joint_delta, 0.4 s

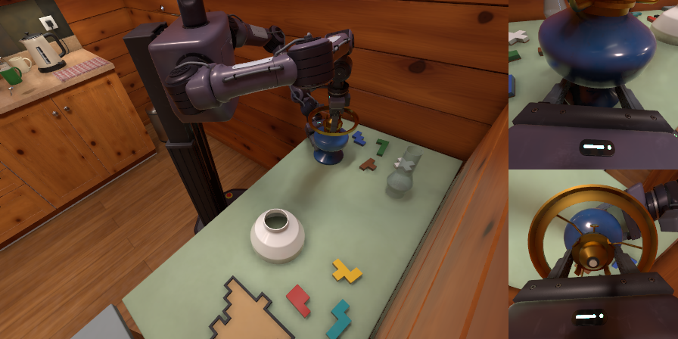R joints 101 6 -106 82 -77 13 170, 486 24 931, 0 0 -100, 8 100 0, 71. L joints 60 50 -112 92 11 20 -124, 477 49 792, 30 -88 -37, -94 -33 0, 81. Torso joints 719. Base. Camera 325 -776 1501, -15 69 -71, 99 10 -11

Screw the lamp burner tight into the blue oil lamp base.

R501498499497499502497530 L499497498497497494498499 B500500500
